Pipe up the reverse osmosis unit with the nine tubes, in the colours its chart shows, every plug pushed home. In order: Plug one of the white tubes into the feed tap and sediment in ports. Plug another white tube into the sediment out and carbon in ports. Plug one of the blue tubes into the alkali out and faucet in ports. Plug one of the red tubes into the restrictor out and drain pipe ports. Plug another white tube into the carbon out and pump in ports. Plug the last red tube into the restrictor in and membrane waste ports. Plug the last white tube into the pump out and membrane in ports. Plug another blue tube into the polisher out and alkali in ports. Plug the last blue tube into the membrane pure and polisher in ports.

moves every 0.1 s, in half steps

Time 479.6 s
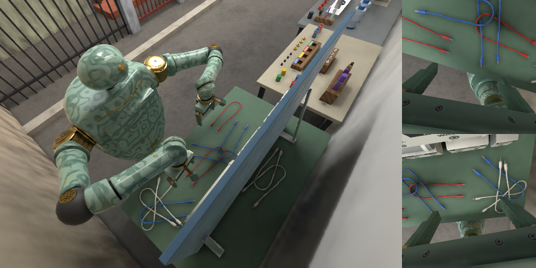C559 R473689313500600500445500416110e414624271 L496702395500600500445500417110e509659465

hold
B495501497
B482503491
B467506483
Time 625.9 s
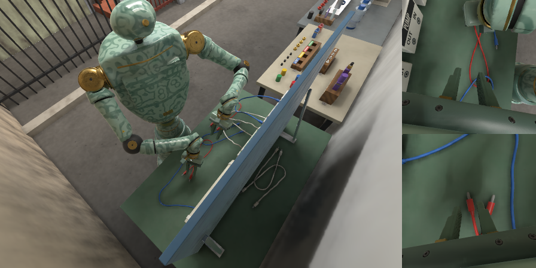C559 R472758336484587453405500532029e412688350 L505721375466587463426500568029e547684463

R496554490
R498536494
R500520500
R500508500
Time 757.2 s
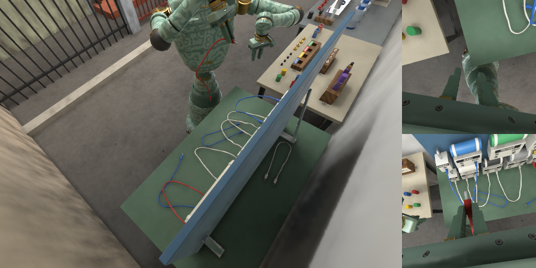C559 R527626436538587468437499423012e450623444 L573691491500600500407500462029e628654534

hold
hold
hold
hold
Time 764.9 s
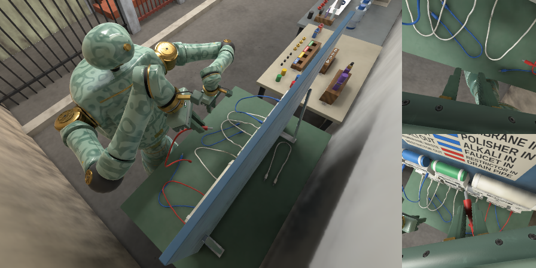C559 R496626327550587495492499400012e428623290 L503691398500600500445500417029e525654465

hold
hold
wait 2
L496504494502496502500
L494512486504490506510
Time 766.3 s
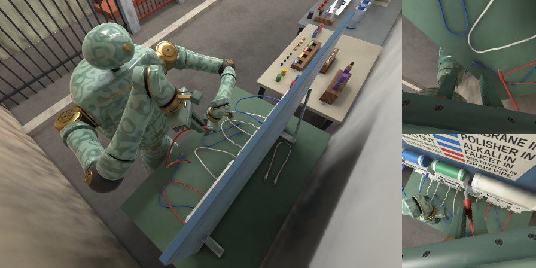C559 R496626327550587495492499400012e428623291 L493710376464593501500500400039e525669447

L473550440496456528500
L473550438494454528500
L473552438492454526500
L475550440488456524500
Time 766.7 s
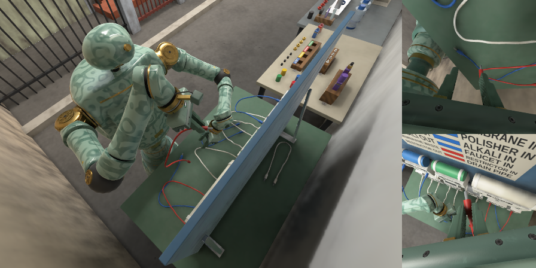C559 R496626327550587495492499400012e428623290 L487721363448584484531501405039e519681444

L477544448488460522500
L481536456488466518500
L487524468490474512500
L492516480494484508500e476526506
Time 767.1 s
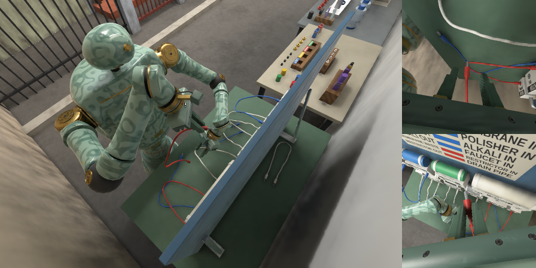C559 R496626327550587495492500400012e428623290 L484728354444576467551500414039e513690445

L496506490496492504500
hold
hold
hold
L488504496
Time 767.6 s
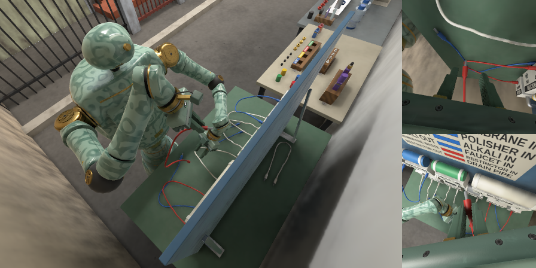C559 R496626327550587495492499400012e428623290 L483728353444575465553500415039e511692445

L474510488
L458516481498500502500
L450522475
L450526473498500502500
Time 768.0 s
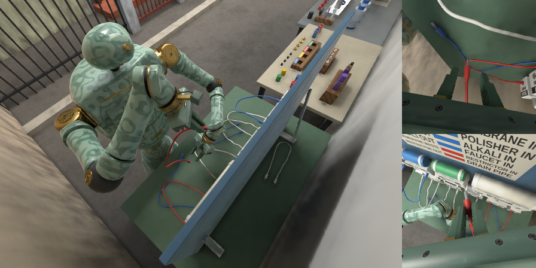C559 R496626327550587495492499400012e428623290 L476732350443574464553500415039e508695442

L458526477
L472518482
L482512490
hold
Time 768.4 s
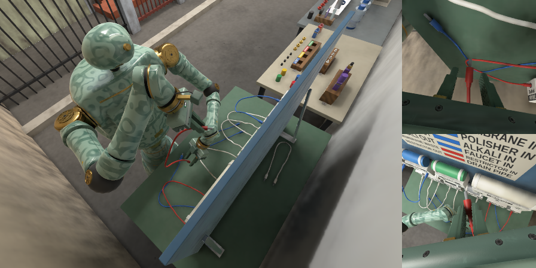C559 R496626327550587495492499400012e428623290 L469736346442573464553500415039e504699438

hold
L500500500
hold
hold
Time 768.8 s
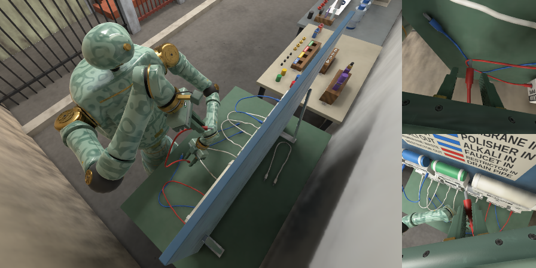C559 R496626327550587495492499400012e428623290 L469737345442573464553500415039e504699438

L502496500496500506500
L504492500494500510500
hold
L502498500498500502460
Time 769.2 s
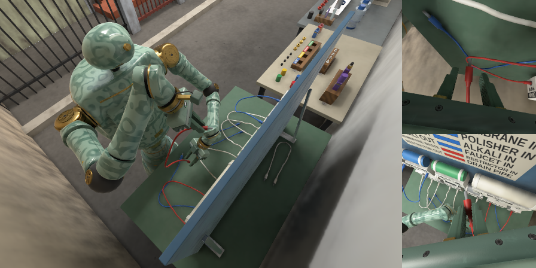C559 R496626327550587495492499400012e428623290 L469736345439570462553500415039e504699439

hold
hold
hold
R498500500
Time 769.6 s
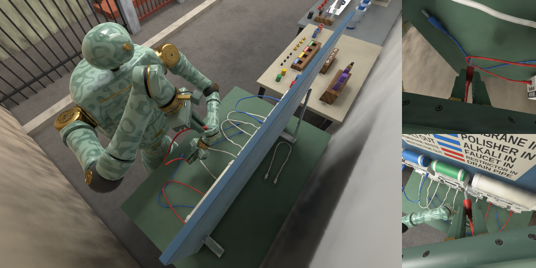C559 R496626327550587495492499400012e428623290 L469736345439569462553500415012e504699439

R492508494500502500500 L502494502502504496500
R484518486500504500500 L504490502506508492500
R474536472500508502500 L510482500508516486500
R461552461502514504500 L514474500512524480500
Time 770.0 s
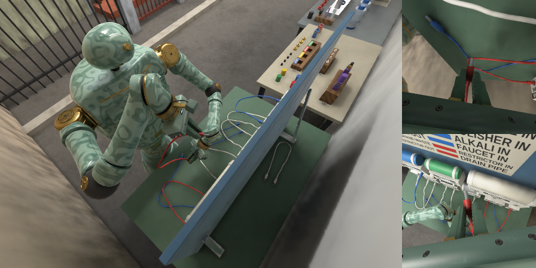C559 R492632323549587493487499401012e425625287 L471733346442575469546499411012e507697436

R449566451502518504500e449544453 L520464500514530474500
R441576443502520504500e439552451 L524458500513536468500
R439582441500520504500e431554453 L526456500511538464500
R439582441500520504500e427554459 L526456500509538464500
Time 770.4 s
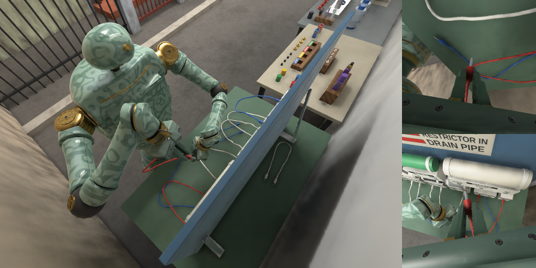C559 R479648311547587487473500404012e412636277 L476725346457590490521499402012e514686424

R439582441500520506500e423558463 L524458502507538464500
R439582441502520506500e422558471 L526456502505538462500
R439582439502522504500e420560479 L526456500503538462500
R439580439500522504500e416562485 L524456500499538462500
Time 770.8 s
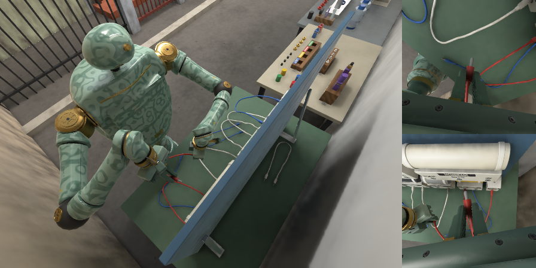C559 R466666298542589481458500409012e395649270 L482716346482598501493500400012e518673413

R439580441500520504500 L524456500495538462500
R439582443502520504500 L526456500493538462500
R439582441502522502500 L524458500491538464500e506468486
R441578441500520502500 L524458500489538464500e506476494
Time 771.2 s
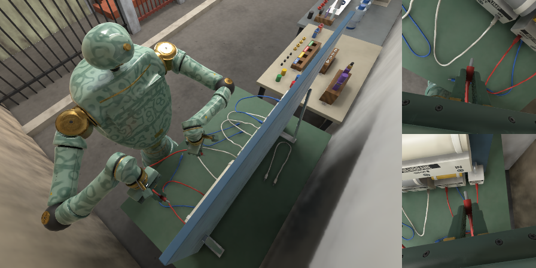C559 R453684285537590476445500417012e375662270 L487707346509599496465499406012e520664409

R447568447500518502500 L524456500487536464500e508480502
R455558457500516502500 L524456500485536466500
R470542470500510502500 L522462500486532472500
R482524482500506502500 L520470502486526476500
